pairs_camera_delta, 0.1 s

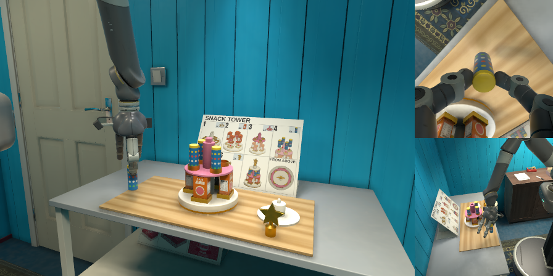R -236 89 838, -2 97 22, -35 -21 91, 24, tips 0 -25 175, 30 111 168, 0 22 177, -30 112 167. Camera 393, 1 -98 -19

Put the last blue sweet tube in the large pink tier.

position x=+23 y=-46 z=-4 rotation rx=+0.1 ry=+2.2 rz=+0.7 grip=-15 thumb thumb_x=+0 thumb_y=+12 thumb_z=-4 index index_x=+0 index_y=-8 index_z=+5 middle middle_x=+0 middle_y=-20 middle_z=-7 ring ring_x=+0 ring_y=-8 ring_z=+5
